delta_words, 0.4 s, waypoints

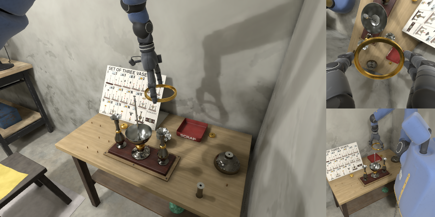R -41 379 746, 14 99 0, 4 -1 100, 135, tips 0 -83 177, 15 71 178, -15 79 179. Base. Camera 1493, -1 54 84, 100 2 0

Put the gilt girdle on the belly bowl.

R left 105 up 59 near 24 tipleft 1 close 15t500513503i500487502m500491502 B500500500
